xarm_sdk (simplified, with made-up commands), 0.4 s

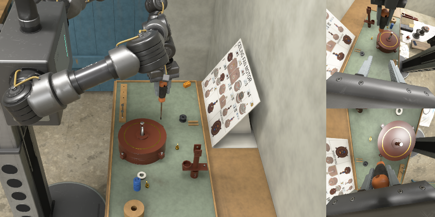R 481 48 256, 0 1 -100, -96 -30 0, 33. L 463 244 289, 1 -71 -71, -100 -1 0, 46. Base. Camera 405 -1148 1294, 5 73 -69, 100 -4 4
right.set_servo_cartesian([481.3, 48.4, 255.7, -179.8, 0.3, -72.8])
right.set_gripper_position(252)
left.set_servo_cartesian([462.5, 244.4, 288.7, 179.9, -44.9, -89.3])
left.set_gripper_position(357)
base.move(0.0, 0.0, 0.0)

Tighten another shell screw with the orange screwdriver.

right.set_servo_cartesian([481.6, 6.2, 274.1, -179.8, 0.2, -24.6])
right.set_gripper_position(3)
left.set_servo_cartesian([462.3, 244.2, 288.5, 179.9, -44.9, -89.3])
